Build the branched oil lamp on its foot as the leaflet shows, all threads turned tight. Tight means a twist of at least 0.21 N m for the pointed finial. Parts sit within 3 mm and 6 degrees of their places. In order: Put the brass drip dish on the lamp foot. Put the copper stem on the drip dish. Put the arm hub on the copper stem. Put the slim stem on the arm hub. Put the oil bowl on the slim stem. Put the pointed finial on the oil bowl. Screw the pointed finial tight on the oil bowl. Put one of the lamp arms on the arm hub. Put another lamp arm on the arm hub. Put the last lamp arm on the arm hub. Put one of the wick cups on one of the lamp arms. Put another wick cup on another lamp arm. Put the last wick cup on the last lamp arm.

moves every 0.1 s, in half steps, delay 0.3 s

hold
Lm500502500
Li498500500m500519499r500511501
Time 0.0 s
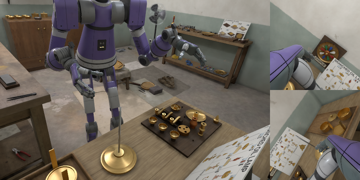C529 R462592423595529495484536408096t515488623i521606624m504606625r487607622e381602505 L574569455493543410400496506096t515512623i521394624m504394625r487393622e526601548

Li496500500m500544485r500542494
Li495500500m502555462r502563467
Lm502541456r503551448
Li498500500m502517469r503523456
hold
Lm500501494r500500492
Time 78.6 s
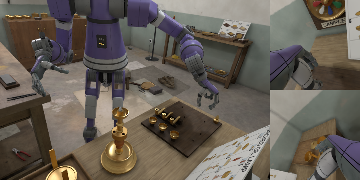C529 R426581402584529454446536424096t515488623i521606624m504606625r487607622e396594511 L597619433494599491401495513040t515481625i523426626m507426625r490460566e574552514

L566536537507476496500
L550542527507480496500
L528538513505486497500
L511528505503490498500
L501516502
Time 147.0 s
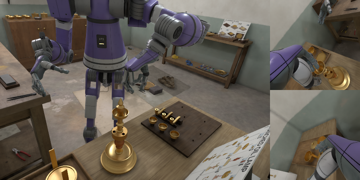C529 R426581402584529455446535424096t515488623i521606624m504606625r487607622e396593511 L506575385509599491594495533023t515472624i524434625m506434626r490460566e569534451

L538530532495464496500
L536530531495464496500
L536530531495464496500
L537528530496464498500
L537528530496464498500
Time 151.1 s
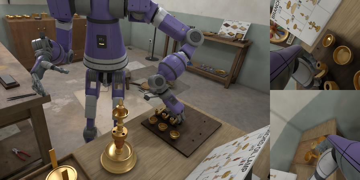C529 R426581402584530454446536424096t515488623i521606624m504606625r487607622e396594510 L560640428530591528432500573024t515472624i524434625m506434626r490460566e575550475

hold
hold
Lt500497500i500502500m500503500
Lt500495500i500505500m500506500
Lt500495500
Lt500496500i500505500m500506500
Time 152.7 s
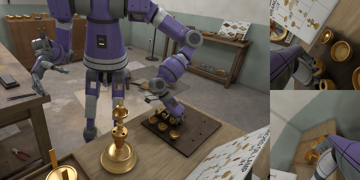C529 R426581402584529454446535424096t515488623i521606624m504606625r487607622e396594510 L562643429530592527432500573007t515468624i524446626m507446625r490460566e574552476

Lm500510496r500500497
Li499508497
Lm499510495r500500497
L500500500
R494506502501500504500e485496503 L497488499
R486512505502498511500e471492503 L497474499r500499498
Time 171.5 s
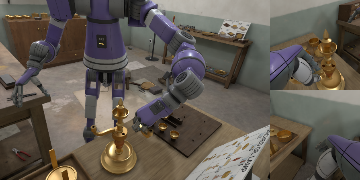C529 R396610412533591473437500423096t515488623i521606624m504606625r487607622e375585515 L508604368478593530579500561005t515465624i524446626m505445625r490457556e552547438

hold
hold
hold
L494502506498500497500e512492507
L488504515497498495500
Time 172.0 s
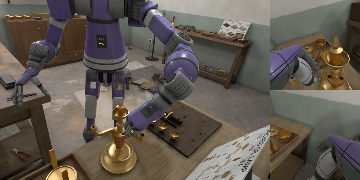C529 R396610412533591473437500423096t515488623i521606624m504606625r487607622e375585515 L502604364475593526573500569005t515465624i524446626m505445625r490457556e549548437

L483504518495498496500t503482494
L483508518495498496500
L487510513
L496510505
L499510503
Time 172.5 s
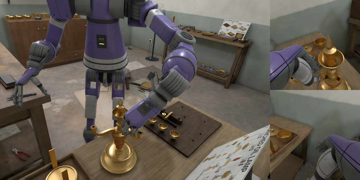C529 R396610412533590473437500423096t515488623i521606624m504606625r487607622e375585515 L500605367478595523572500569005t515465624i524446626m505445625r490457556e552547439

L500510500
L500508500
L500506500
L500504500
hold
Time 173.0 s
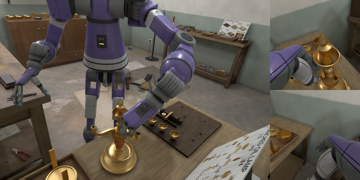C529 R396610412533591473437500423096t515488623i521606624m504606625r487607622e375585515 L499608368478595523572500570005t515465624i524446626m505445625r490457556e553549440

hold
L500508500
L500514500
L500516500
L500516500
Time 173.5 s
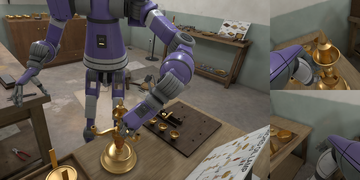C529 R396610412533591473437500423096t515488623i521606624m504606625r487607622e375585515 L499609368478595523572500570005t515465624i524446626m505445625r490457556e552549440

Lt502482495
hold
L501500502
hold
hold
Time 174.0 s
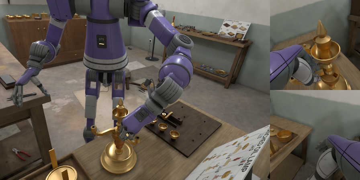C529 R396610412533591473437500423096t515488623i521606624m504606625r487607622e375585515 L499613368478595523572500570005t515465625i524446626m505445625r490457556e551551440

hold
Lt501491497i499505498m500504498
Lt500501500i500501500m500501500
Li500499500m500499500
Lt500501500i500498500m500498500
Lt500502500i500498500m500498500
Lt500503500i500498500m500497500
Lt501506500i500492500m500493500r500501504
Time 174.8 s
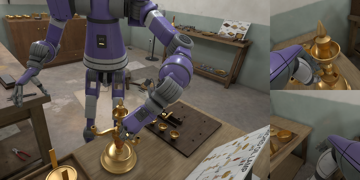C529 R396610412533591473437500423096t515488623i521606624m504606625r487607622e375585515 L499613368478595523572500570008t514467625i524444626m505443625r490457556e551551440

Lt501504499i500493499m501494500r500503506
Lt501501499r500503507
Lr500501505
Lr500500504
hold
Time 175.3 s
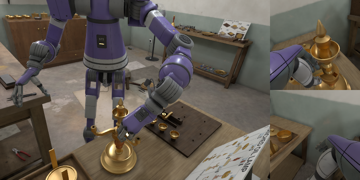C529 R396610412533591473437500423096t515488623i521606624m504606625r487607622e375585515 L499613368478595523572500570021t515472625i524436626m506436625r490459560e551551440

Lr500500502
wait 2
L502486496t500502500i500498500m500498500
L508472490
L521456478i500499500
L529446471500498500500
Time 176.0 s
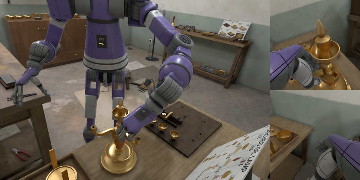C529 R396610412533591473437500423096t515488623i521606624m504606625r487607622e375585515 L499613368478595523572500570021t515471624i524435625m506436625r490460566e551551440

L524438479497488495500
L521442495494478492500t500499500
L526470524494472487500e561466541
L531502549494468485500
L535518563496468483500
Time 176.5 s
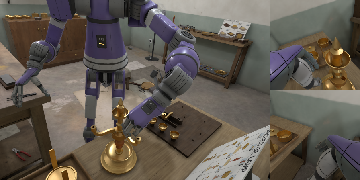C529 R396610412533591473437500423096t515488623i521606624m504606625r487607622e375585515 L504601363479595521569500572024t515473624i524434625m506434625r490460566e553545439

L536520565497468485500
L536522565497466485500
L535522563497468485500
L535522563497468485500
L535524563499466484500
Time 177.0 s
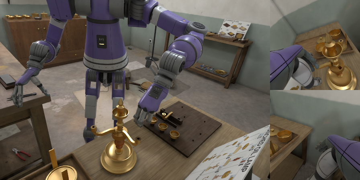C529 R396610412533590473437500423096t515488623i521606624m504606625r487607622e375586515 L513600375488599511544496589024t515472624i524434625m506434625r490460566e569538453

L537524562499466484500
L536522560496468483500
L537522562496468483500
L537524562498466482500
L537524562499466484500
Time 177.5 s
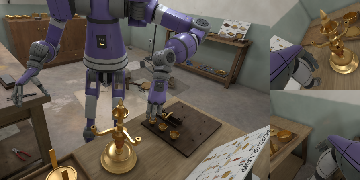C529 R396610412533590473437500423096t515488623i521606624m504606625r487607622e375586515 L523606393501600506513494599023t515472624i524434625m506434625r490460566e577536467

L535526559499468484500
L536528560500466483500
L535530559503466483500
L534532557504468485500
L535534559506468484500
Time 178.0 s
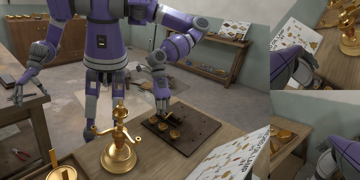C529 R396610412533590473437500423096t515488623i521606624m504606625r487607622e375586515 L534612410514599505481498598023t515472624i524434625m506434625r490460566e579537474

L535536556509468484500e492518496
L535538556509466484500e490520492
L532534548507468486500
L529534546508472487500
L522524536506478491500
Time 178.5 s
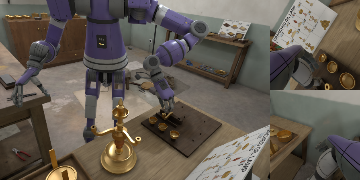C529 R396610412533590473437500423096t515488623i521606624m504606625r487607622e375586515 L544621426526595516451498587023t515472624i524434625m506434625r490460566e578541476

L515514522503486493500
L507508510502494496500
hold
L500500500
hold
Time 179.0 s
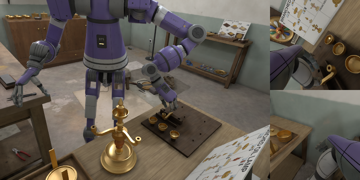C529 R396610412533591473437500423096t515488623i521606624m504606625r487607622e375585515 L551628437530592527432500574023t515472624i524434625m506434625r490460566e577546475

hold
L500510500
L499522498
L501536497
L502546499501498502500
L503544501
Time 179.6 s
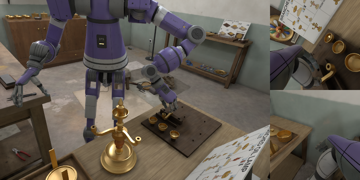C529 R396610412533591473437500423096t515488623i521606624m504606625r487607622e375585515 L552630438530591528432500573023t515472624i524434625m506434625r490460566e576546475

L504534502
L506526506
L504520507
L502512503
hold
